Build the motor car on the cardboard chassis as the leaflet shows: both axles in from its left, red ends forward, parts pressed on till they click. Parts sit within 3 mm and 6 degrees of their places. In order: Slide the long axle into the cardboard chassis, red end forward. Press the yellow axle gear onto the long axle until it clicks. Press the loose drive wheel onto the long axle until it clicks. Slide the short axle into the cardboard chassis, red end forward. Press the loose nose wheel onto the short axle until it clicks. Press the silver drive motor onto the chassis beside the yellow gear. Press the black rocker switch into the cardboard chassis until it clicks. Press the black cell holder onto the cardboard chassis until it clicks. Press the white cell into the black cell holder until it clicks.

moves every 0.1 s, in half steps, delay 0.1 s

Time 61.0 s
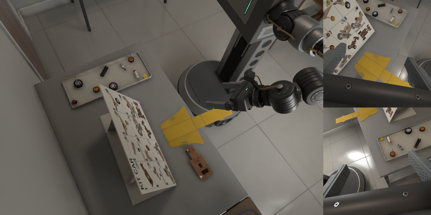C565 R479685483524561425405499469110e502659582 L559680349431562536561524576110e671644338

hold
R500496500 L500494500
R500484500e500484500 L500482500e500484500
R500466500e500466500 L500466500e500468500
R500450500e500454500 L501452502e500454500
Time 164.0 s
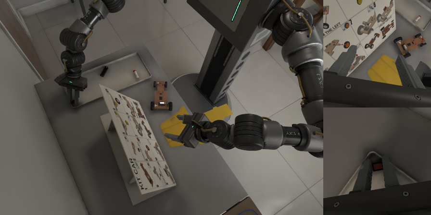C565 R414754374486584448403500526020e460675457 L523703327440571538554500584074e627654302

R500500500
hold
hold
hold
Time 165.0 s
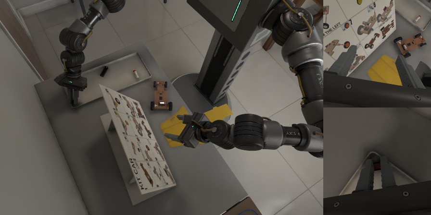C565 R414754374487584447403501526014e460675457 L523703327440571538554500584074e627654302

R510468504500494500500
R523460508502486499500
R539458514502476499500
R555462518501468497500
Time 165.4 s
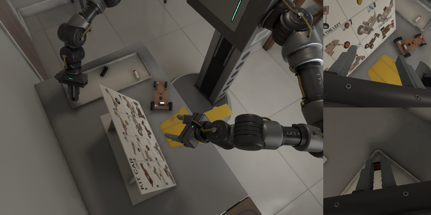C565 R417747375490584447402500520014e457672461 L523703327440571538554500584074e627654302

R568468521503462497500
R573470523503460497500
R577472524502460499500
R578474525502460499500
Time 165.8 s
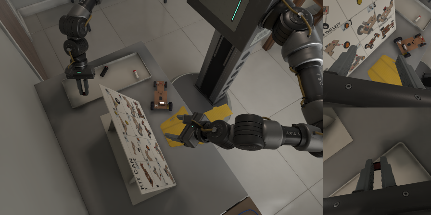C565 R431741379504585448400501494014e453667470 L523703327440571538554500584074e627654302

R581474526502460499500
R583474526501458497500
R586478524499458498500
R586480524499460498500
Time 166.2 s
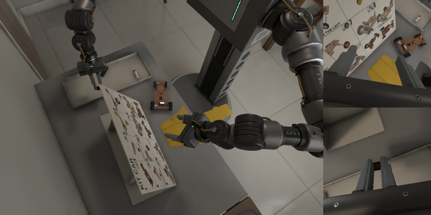C565 R448735384519585451406501466014e450664476 L523703327440571538554500584074e627654302

R588482523500460500500
R587484521500458500500
R586488518500458500500
R584490514499460498500
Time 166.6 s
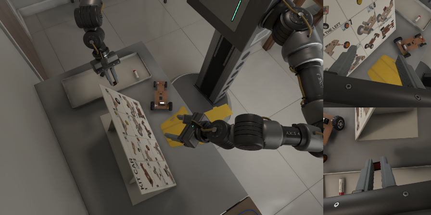C565 R465732388531585458419500441014e449662478 L523703327440571538554500584074e627654302

R583494512499460498500
R582496509499460498500
R579500506499460498500
R577502502499460498500
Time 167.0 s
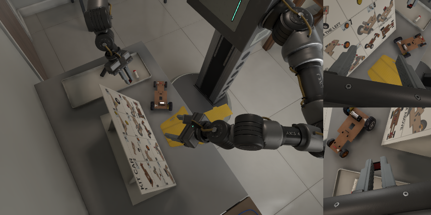C565 R480731390541585466436500423014e450661474 L523703327440571538554500584074e627654302

R574506499500460500500
R567510495500460500500
R565514490499460498500
R562518487499462498500
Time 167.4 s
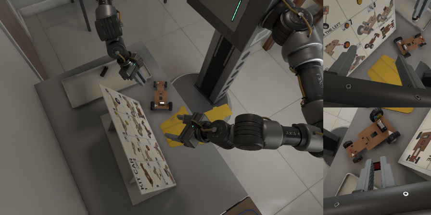C565 R497732390550584481464500407014e453660464 L523703327440571538554500584074e627654302

R558524482500462500500
R552528478500462500500
R540532476500468500500
R529534481500476500500
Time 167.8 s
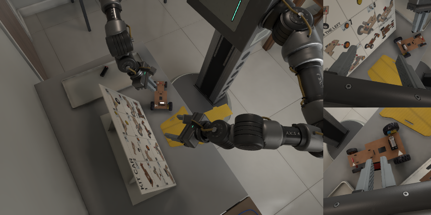C565 R509738385554584495491500400014e461660449 L523703327440571538554500584074e627654302

R517532488500484500500
R509524496
R502512499500498500500
hold
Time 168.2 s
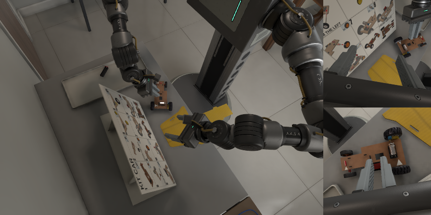C565 R512743383554584501500500400014e467662441 L523703327440571538554500584074e627654302

R500500500
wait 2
R508504499
R517506499
R525512498
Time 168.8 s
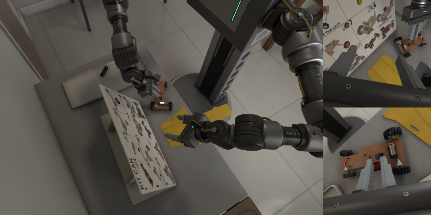C565 R512744383554584501501500400014e468662440 L523703327440571538554500584074e627654302

R526514495
R520516496
R508514499
R503514501
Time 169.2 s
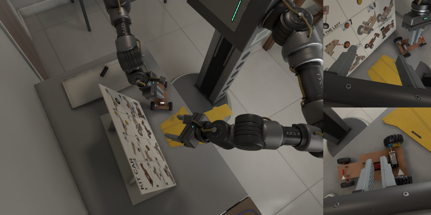C565 R517747382554584501501500400014e469665439 L523703327440571538554500584074e627654302

R500510500
R500506500
R500504500
hold
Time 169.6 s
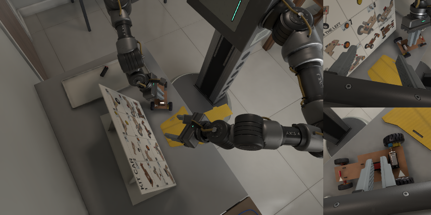C565 R517749382554584501501500400014e470666439 L523703327440571538554500584074e627654302

hold
hold
R500502500
R500504500
R500506500
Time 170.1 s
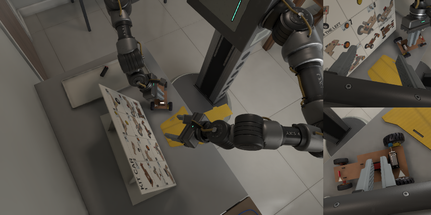C565 R517749382554584501501500400014e470667439 L523703327440571538554500584074e627654302

R500508500
R500508500
R501510502
R499514503
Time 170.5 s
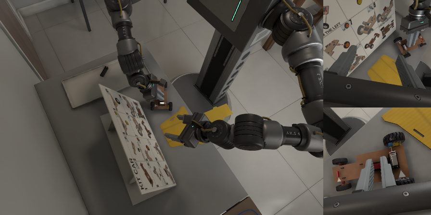C565 R517750382555584501501500400014e471667438 L523702327440571538554500584074e627653302

R499516503
R501520502
R501520502
R501522502
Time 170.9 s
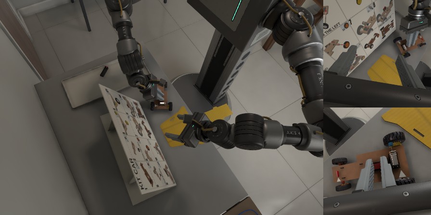C565 R517751382555584500501500400014e471668438 L524702328440571538554500584074e627653302

R499502498500500500500
R500502500
R500502500
hold
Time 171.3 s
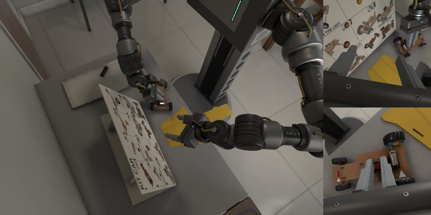C565 R517751382555584500501500400014e471668438 L523703327440571538554500584074e627654302

hold
hold
hold
hold
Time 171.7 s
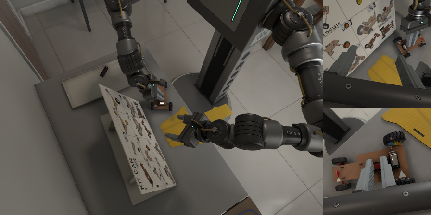C565 R517751382555584500501500400014e470668439 L523702327440571538554500584074e627654302

hold
hold
R501502502503500501500
R501500502503500501510
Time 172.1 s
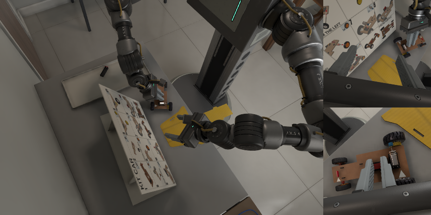C565 R517751382555584500501500400014e471668439 L523702327440571538554500584074e627654302

R501500502501500502508
R501500502500500500500
hold
hold
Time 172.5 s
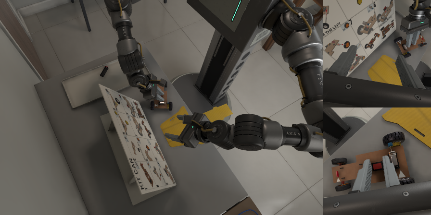C565 R517751382555584501501500400022e471667438 L523703327440571538554500584074e627654302

hold
hold
hold
hold
R500494500
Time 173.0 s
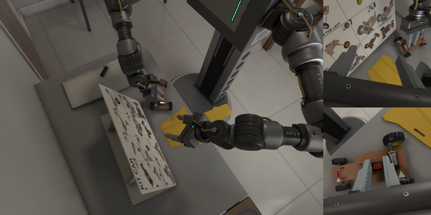C565 R517751382555584501501501400022e471667438 L523703327440571538554500584074e627654302

R498486501
R493472503500502500500
R485462506500506500500
R478464514499516498500
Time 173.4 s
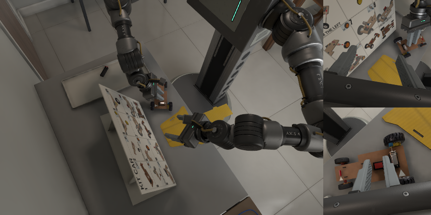C565 R517748382555584501500501400022e470666439 L523703327440571538554500584074e627654302

R471474523499524498507
R467482529500532496500
R466490532500536496519
R464496533498538496500
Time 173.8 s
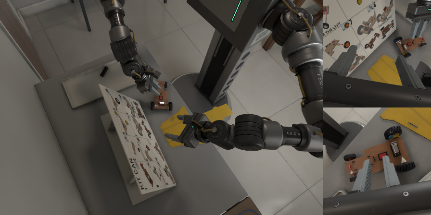C565 R511742386555583492485500401023e461665450 L523703327440571538554500584074e627654302

R463496531499538498506
R463496531499538498500
R462498529498538496500
R458500529498538496500
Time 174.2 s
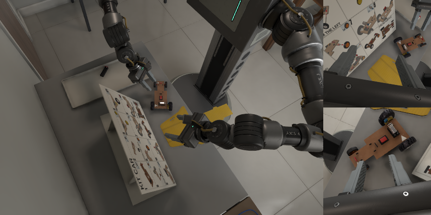C565 R504741393552582477459500409044e454669467 L523703327440571538554500584074e627654302

R455498528498538496500
R455500528498538496500
R455500526497538499500
R454502524497538499500
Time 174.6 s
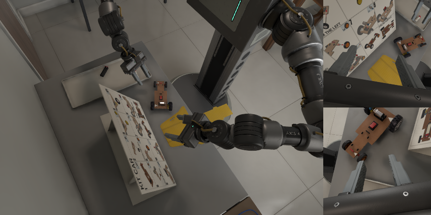C565 R495741399546581462435501424044e450672484 L523703327440571538554500584074e627654302

R453500522497538499500
R452502525497540497500
R449502524497538497500
R447504525497538499500
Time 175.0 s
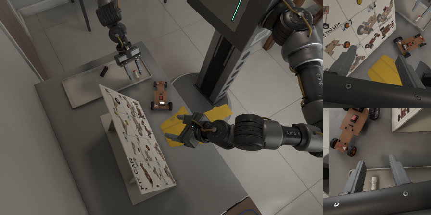C565 R486741404534579450417500444044e450674498 L523703327440571538554500584074e627654302

R448504522497538499500
R448504522497538499500
R444504522497538499500
R444506522496538500500
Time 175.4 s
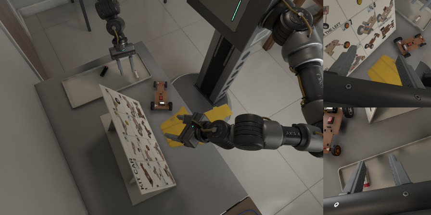C565 R475742409520578441405501469044e451676510 L523703327440571538554500584074e627654302

R444506522496540500500
R444506522496538502500
R441506521498538501500
R441508519498538501500
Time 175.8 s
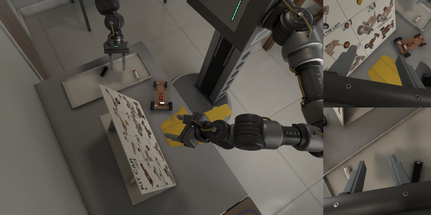C565 R463743413503576436400500496044e453677519 L523702327440571538554500584074e627654302

R440508517496538502500
R442510518496536502500
R446508516496534502500
R457506512498526501500
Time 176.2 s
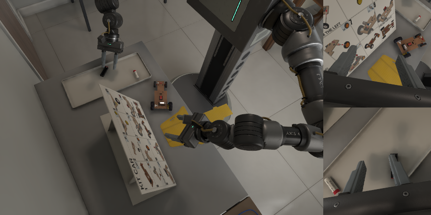C565 R451745417485575436403500523044e454678524 L523703327440571538554500584074e627654302

R471504508498518501500
hold
R496500502500504500500
hold
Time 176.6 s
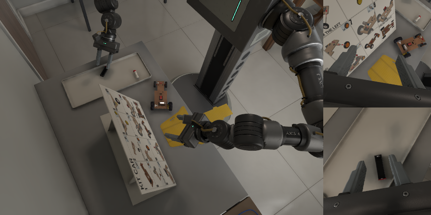C565 R444746419476574437407500536044e455679525 L523703327440571538554500584074e627654302

hold
R500508496500500500494
R499518494500498500486
R499532492
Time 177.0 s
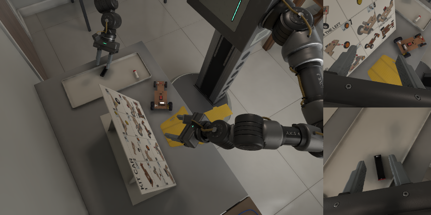C565 R444746419476574438407500537041e455680524 L523702327440571538554500584074e627654302

R497538493
R499536494e504516490
R501530497e504512494
R500520500e503508497
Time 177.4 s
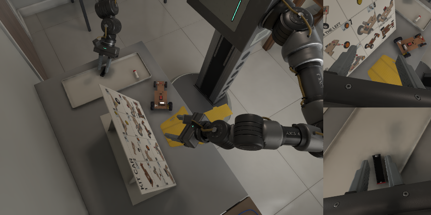C565 R444753418476575438407500536030e456683522 L523703327440571538554500584074e627654302

R501512502501500502497
hold
hold
R500500500
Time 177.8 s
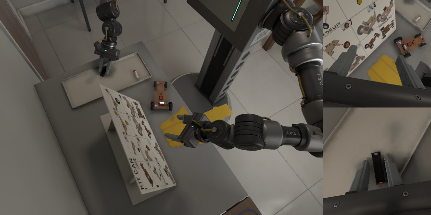C565 R444756417476574438407499536027e457685522 L523703327440571538554500584074e627654302

R500500500500500500483
hold
hold
hold
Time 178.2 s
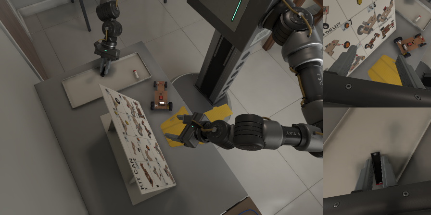C565 R444756417476574438407499536016e457685522 L523703327440571538554500584074e627654302

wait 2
R500492500
R502482499
R512470497500498500500
R530464494500496500500
R555466487500492500500
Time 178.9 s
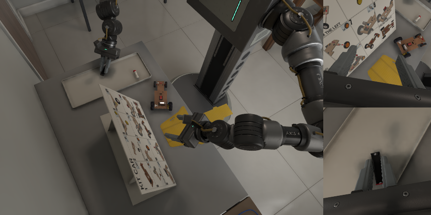C565 R445753417476574438406499535016e456683522 L523703327440571538554500584074e627654302

R579472481500488500500
R593476478500486500500
R598480475500486500500
R600482475499486498500
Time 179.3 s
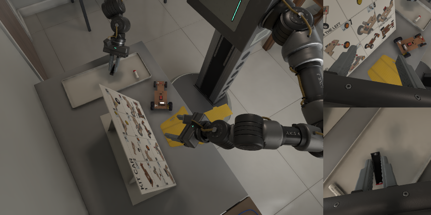C565 R459747414480574436404499528016e455683519 L523703327440571538554500584074e627654302

R605484475499486498500
R605484475500486500500e496510441
R605486475500484500500
R603486476500484500500
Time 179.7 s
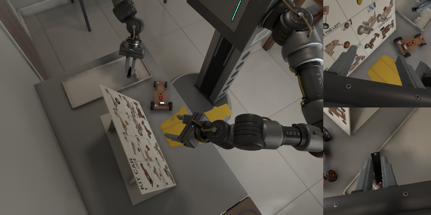C565 R480743408487574434402500519016e455686510 L523702327440571538554500584074e627653302

R601490477500486500500
R601492477500486500500
R598494475502486499500
R585502479502488499500
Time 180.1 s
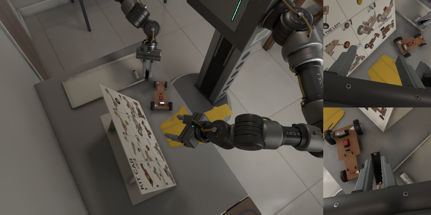C565 R501741403494574433400499509016e456689494 L523703327440571538554500584074e627653302

R565510483500490500500
R540516492500494500500
R516514497
R504510500
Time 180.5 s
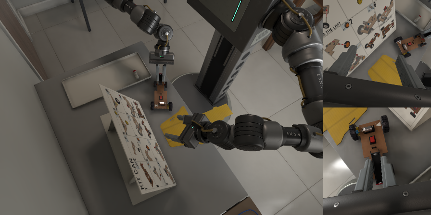C565 R515742399499574433400499501016e460693482 L523703327440571538554500584074e627653302

hold
hold
hold
R501502493
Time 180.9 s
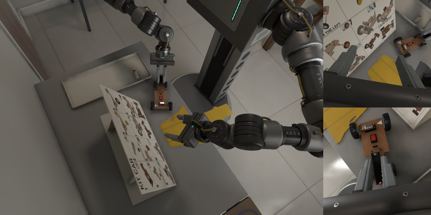C565 R515744399499574433400500501016e461695483 L523703327440571538554500584074e627653302

R501506482500498500500
R501512471
R501516467
R501518476
